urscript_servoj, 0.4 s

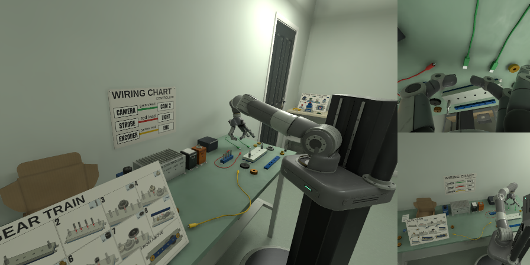R joints 61 75 -66 55 20 109 23, 86 -667 76, -7 22 -97, -98 -22 2, 27, tips 0 -26 158, 30 122 159, 0 24 160, -30 124 157. Torso joints 780. Base. Camera 703 565 563, -23 -92 -31, -97 23 3
servoj([1.0705, 1.3117, -1.1439, 0.9579, 0.3465, 1.9106, 0.3951])
rq_move(211)
set_thumb([0.000, -0.026, 0.158])
set_index([0.030, 0.122, 0.159])
set_middle([0.000, 0.024, 0.160])
set_ring([-0.030, 0.124, 0.157])
set_torso([0.780])
set_base([0.000, 0.000, 0.0000])

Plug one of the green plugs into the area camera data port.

servoj([1.1874, 1.3861, -1.1429, 0.7276, 0.2733, 2.0704, 0.4893])
set_index([0.030, 0.126, 0.156])
set_middle([0.000, 0.023, 0.160])
